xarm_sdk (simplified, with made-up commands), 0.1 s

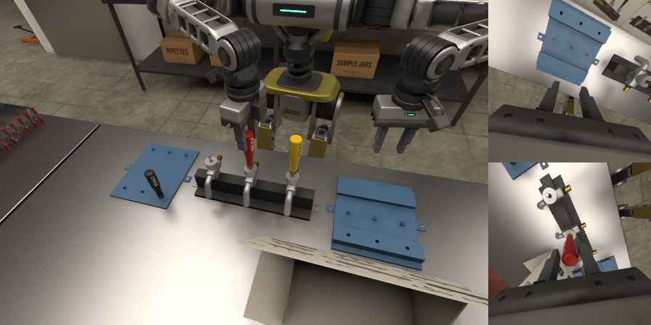R 483 13 1080, 0 0 -100, -99 11 0, 38. L 378 313 1057, 1 0 -100, 29 -96 0, 40. Base. Camera 896 223 1498, -60 -33 -73, -40 91 -8
right.set_servo_cartesian([483.0, 12.9, 1080.4, 180.0, 0.1, -96.4])
right.set_gripper_position(292)
left.set_servo_cartesian([378.0, 312.6, 1056.6, 179.8, -0.4, 16.9])
left.set_gripper_position(306)
base.move(0.0, 0.0, 0.0)

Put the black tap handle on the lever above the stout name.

right.set_servo_cartesian([483.0, 12.9, 1088.4, 180.0, 0.1, -80.4])
